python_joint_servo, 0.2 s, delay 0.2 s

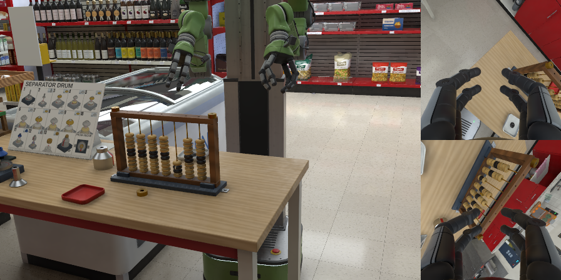R joints -11 -12 30 118 133 111 123, 541 -152 1105, 70 -5 -71, 64 48 60, 36, tips 18 -26 147, 18 26 147, -18 26 147, -18 -26 147. L joints -6 -39 73 89 139 108 -84, 519 185 1090, 57 6 -82, 50 -81 29, 36, tips 18 26 147, 18 -26 147, -18 -26 147, -18 26 147. Torso joints 821. Base. Camera 1929 352 1372, -92 -26 -31, -26 96 -5
right.servo_j([-0.200, -0.217, 0.517, 2.060, 2.318, 1.944, 2.152])
right.gripper.move(0.036)
right.move_thumb(0.018, -0.026, 0.147)
right.move_index(0.018, 0.026, 0.147)
right.move_middle(-0.018, 0.026, 0.147)
right.move_ring(-0.018, -0.026, 0.147)
left.servo_j([-0.096, -0.674, 1.278, 1.550, 2.427, 1.879, -1.470])
left.gripper.move(0.036)
left.move_thumb(0.018, 0.026, 0.147)
left.move_index(0.018, -0.026, 0.147)
left.move_middle(-0.018, -0.026, 0.147)
left.move_ring(-0.018, 0.026, 0.147)
torso.move(0.821)
base.move(0.000, 0.000, 0.000)

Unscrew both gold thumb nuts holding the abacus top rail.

right.servo_j([-0.206, -0.222, 0.520, 2.066, 2.310, 1.948, 2.153])
left.servo_j([-0.092, -0.683, 1.279, 1.559, 2.430, 1.879, -1.472])
left.move_thumb(0.018, 0.026, 0.146)
base.move(0.044, -0.096, -0.054)
